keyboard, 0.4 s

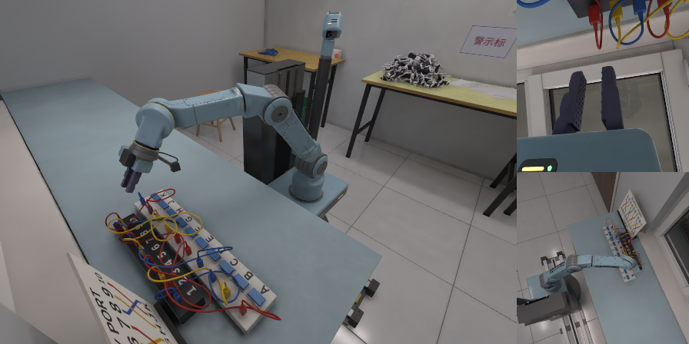R -327 402 460, -43 79 -44, 72 0 -70, 19. Base. Camera 555, 1 60 80, 100 -2 0

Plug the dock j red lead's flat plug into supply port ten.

> d44 r32 w46 i3 l3 z3
